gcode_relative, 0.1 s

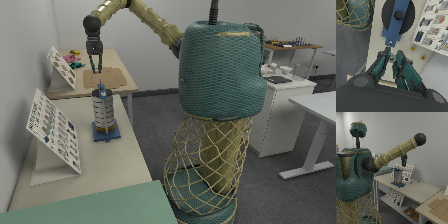R 593 -259 332, 0 0 -100, 99 -14 0, 17. Base. Camera 812 995 698, -42 -79 -45, -89 45 4

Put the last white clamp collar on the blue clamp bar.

G91 G1 X-1.7 Y3.5 Z-0.1 A0.0 B0.0 C0.0 S0.2
